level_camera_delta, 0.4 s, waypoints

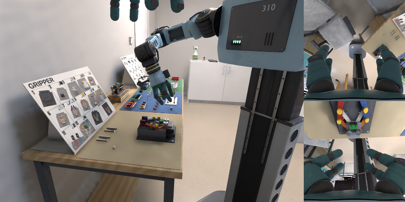R 67 243 693, 42 90 -8, 20 -1 98, 47, tips 19 -31 115, 19 32 117, -19 32 116, -19 -32 116. L -17 -46 294, 0 100 0, -50 0 87, 112, tips 19 66 131, 19 -66 131, -19 -66 131, -19 66 131. Base. Camera 401, 0 33 94, 100 0 0

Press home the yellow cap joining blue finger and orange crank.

R491545531502497515475t500511494i500489493m500488493r500512493 L500500500500500500500 B500500500
